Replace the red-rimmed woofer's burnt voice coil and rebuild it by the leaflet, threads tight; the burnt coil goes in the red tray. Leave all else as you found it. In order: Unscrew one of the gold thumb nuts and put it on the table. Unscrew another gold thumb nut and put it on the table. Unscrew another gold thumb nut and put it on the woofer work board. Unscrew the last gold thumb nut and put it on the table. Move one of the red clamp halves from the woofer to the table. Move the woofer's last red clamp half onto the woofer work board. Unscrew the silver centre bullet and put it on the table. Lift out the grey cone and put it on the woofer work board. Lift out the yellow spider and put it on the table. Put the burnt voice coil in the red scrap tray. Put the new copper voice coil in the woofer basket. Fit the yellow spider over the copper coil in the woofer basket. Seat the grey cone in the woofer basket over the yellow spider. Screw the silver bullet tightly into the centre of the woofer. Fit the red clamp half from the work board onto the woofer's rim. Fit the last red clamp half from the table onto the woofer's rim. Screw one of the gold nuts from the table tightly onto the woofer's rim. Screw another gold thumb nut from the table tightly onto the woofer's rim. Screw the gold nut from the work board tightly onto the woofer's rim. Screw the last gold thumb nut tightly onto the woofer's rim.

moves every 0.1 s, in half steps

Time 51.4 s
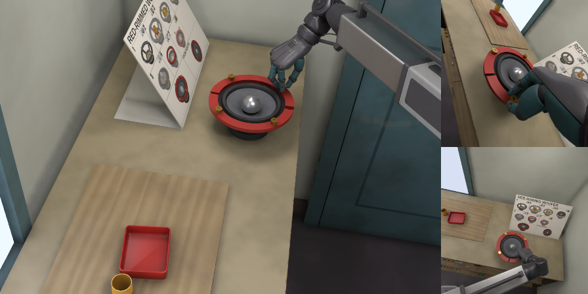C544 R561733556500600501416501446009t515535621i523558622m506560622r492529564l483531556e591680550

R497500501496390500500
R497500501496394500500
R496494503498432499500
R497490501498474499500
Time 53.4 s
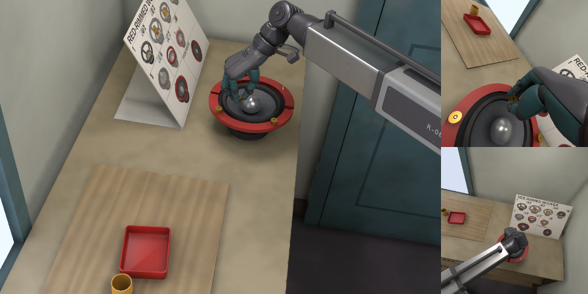C544 R527725530501600499403501475010t514535621i524559622m506561622r492529565l483531557e567673521

R425500417504580502500
R429502417504578502500
R433512419502574501500
R440526427502566501500
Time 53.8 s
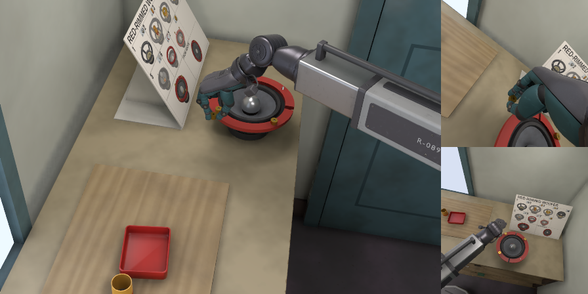C544 R512726512501600499405502533010t515535621i524559622m505561622r492529565l483531557e557674491

R460550450504546502500
R478572472504526502500
R492584489
R497586496500502500500
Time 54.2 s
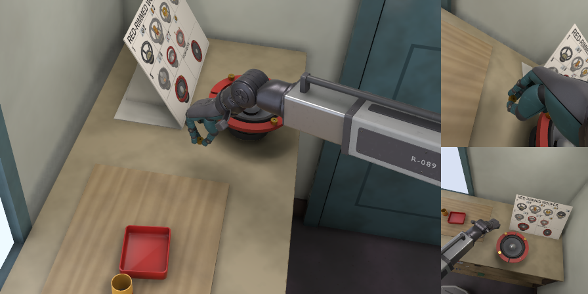C544 R506738505500600500415500553010t515535621i524559622m506561622r492529565l483531557e551686479

R500576500
R500562500
R500544500t501504499i500498499r499500499l500500502
R500528500
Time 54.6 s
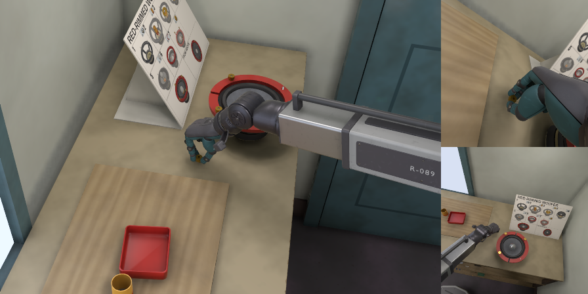C544 R506754505500600500416500554010t515535621i524559622m506561622r492529565l483531557e551698479

R500520500
R499518502t500503499r500500499
Rt500501500i500499500m500499500l501500500
Rt499500500i500501500m500501500r500500499
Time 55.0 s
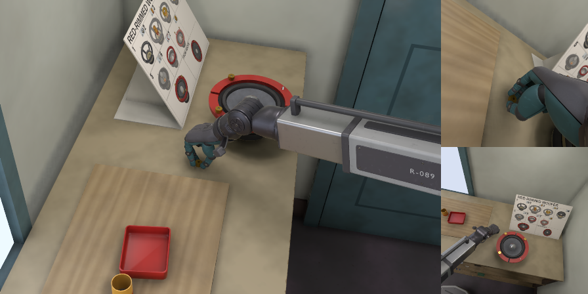C544 R506758505500600500416500554010t515534621i524559622m505561622r492529565l483531558e551701479

Rt500499500
Ri500501500m500502500
Rt500499500i500502500
Rt500497500i500504501m500504500
